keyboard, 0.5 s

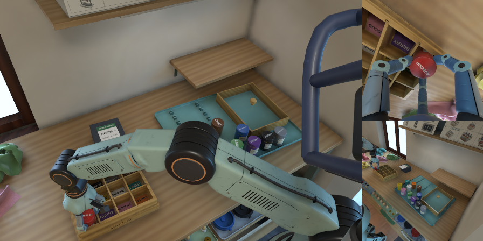R -250 893 454, 0 100 0, -83 0 -56, 46, tips 0 -30 146, 28 16 146, -26 15 146. Base. Camera 974, 4 71 71, 100 -5 0

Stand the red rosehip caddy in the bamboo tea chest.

> f2 thumb 0 -32 14 index 39 23 24 middle -39 21 23
